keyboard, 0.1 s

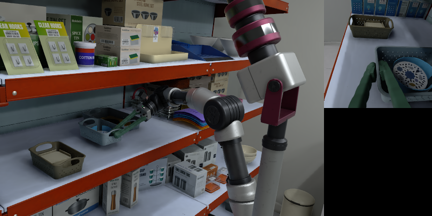R -141 409 1111, -67 47 -58, -74 -29 61, 1. Camera 1691, 2 26 97, 100 -8 0

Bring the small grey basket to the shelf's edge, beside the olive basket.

> d9 s18 x1
